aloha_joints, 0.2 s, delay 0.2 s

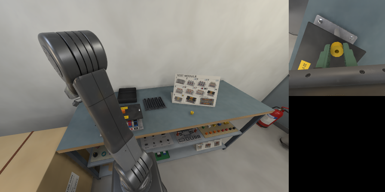R joints -39 26 95 0 59 -85, 434 220 165, 0 0 -100, 83 56 0, 25. Torso joints 530. Base. Head -11 38. Camera -84 -15 684, 77 -15 -62, -19 -98 0
[-0.682, 0.456, 1.658, -0.001, 1.023, -1.483, 0.23, 0.530, 0.000, 0.000, 0.000, -0.192, 0.662]

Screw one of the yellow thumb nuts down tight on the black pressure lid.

[-0.681, 0.467, 1.663, 0.000, 1.008, -1.284, 0.18, 0.530, 0.000, 0.000, 0.000, -0.191, 0.662]
